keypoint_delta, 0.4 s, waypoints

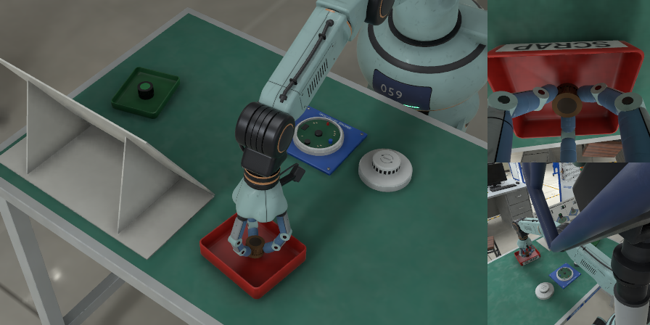R -7 1135 896, -7 99 -12, 22 -10 -97, 28, tips 0 -23 145, 17 10 145, -20 11 145. Base. Camera 1172, -2 72 69, 100 3 0

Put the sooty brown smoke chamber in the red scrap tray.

R500514501503498484497501514t500514494i483492491m518488490 B500500500
